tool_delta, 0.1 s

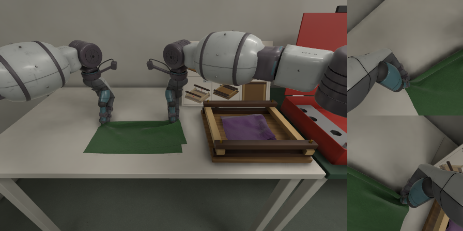R -3 404 548, 0 82 -57, 1 57 82, 0, tips 21 45 154, 29 63 155, 6 62 154. L -281 405 548, 0 82 -58, 0 -58 -82, 0, tips 22 -46 154, 30 -62 155, 6 -60 154. Base. Head 0 35. Camera 431, 0 58 81, 100 0 0

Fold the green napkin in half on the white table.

R500501498t502510496i500497498m500504499 L501499498t501491496i499501499m500494500 B500500500 E500500
